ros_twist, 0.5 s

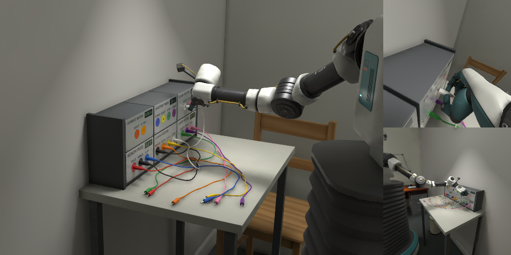R 444 -770 145, 37 -24 -90, -28 -95 14, 0, tips 18 36 106, 19 57 109, 7 45 63, -10 43 56, -22 42 51. Base. Camera 392 963 621, 3 -95 -30, -100 -4 2

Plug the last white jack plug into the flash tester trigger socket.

twist: {linear: {x: -0.028, y: 0.005, z: -0.006}, angular: {x: 0.00, y: 0.00, z: 0.00}}
gripper: {position: 0.006}
thumb: {thumb_x: -0.006, thumb_y: -0.038, thumb_z: 0.017}
index: {index_x: -0.006, index_y: 0.040, index_z: 0.022}
middle: {middle_x: 0.000, middle_y: 0.000, middle_z: 0.000}
ring: {ring_x: 0.000, ring_y: 0.000, ring_z: 0.000}
little: {little_x: 0.000, little_y: 0.000, little_z: 0.000}
cmd_vel: {linear: {x: 0.000, y: 0.000}, angular: {z: 0.002}}
